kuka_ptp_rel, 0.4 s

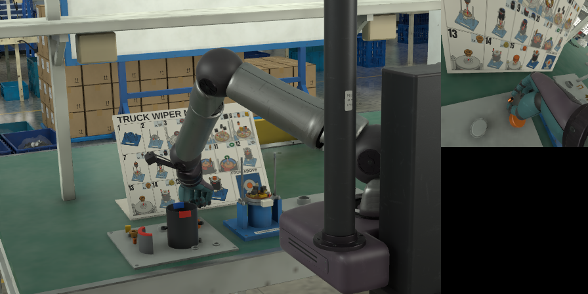R joints -44 65 -33 78 -13 21 89, 675 173 20, 12 10 -99, 76 -65 3, 10, tips 15 29 124, 15 65 126, 6 43 74, -10 40 66, -22 39 60. Torso joints 695. Base. Camera -1074 771 662, 90 -36 -24, -38 -93 -3

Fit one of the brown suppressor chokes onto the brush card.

GRIP(0.0)
SET_thumb({thumb_x 0.0, thumb_y 7.6, thumb_z 0.0})
SET_index({index_x 1.2, index_y -10.1, index_z 0.3})
